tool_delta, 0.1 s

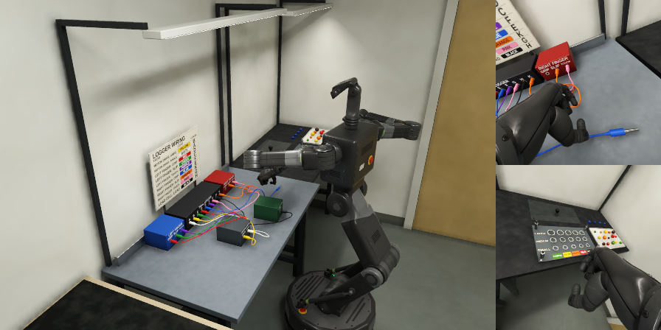R 595 928 2333, -16 99 -7, -38 0 92, 17, tips 17 24 106, 17 69 108, 6 43 74, -10 40 66, -22 39 60. L 106 1066 2002, 9 96 28, 96 -1 -27, 17, tips 17 -25 107, 17 -70 108, 6 -43 74, -10 -40 66, -22 -39 60. Base. Camera 1947, 0 43 90, 100 1 0

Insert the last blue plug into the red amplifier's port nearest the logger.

R500500500500500500501t500500500i500500500m500500499r500500500l500500500 L516532517494502520500t500500500i500500500m500500500r499500500l500500500 B500500500
